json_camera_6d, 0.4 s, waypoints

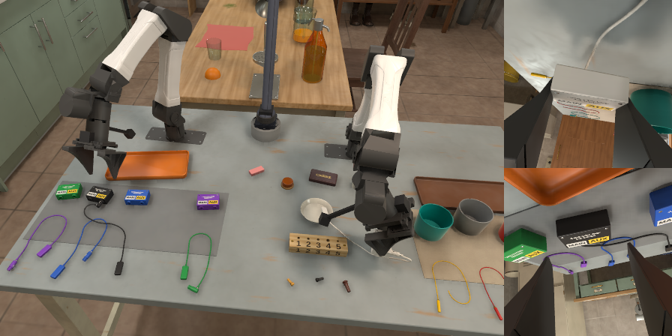R -415 13 998, -14 99 9, 97 15 -20, 73. L 299 171 828, 54 75 38, 33 -61 72, 59. Camera 755, 0 -73 -69
{"right": {"position": [-0.415, 0.013, 0.998], "rotation": [0.209, -0.061, 0.976, 0.968, 0.154, -0.197], "gripper": 0.073}, "left": {"position": [0.299, 0.171, 0.828], "rotation": [-0.775, 0.259, 0.576, 0.334, -0.606, 0.722], "gripper": 0.059}}

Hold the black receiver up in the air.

{"right": {"position": [-0.415, 0.013, 0.998], "rotation": [0.209, -0.061, 0.976, 0.968, 0.154, -0.197], "gripper": 0.073}, "left": {"position": [0.303, 0.221, 0.828], "rotation": [-0.781, 0.306, 0.545, 0.245, -0.652, 0.717], "gripper": 0.049}}
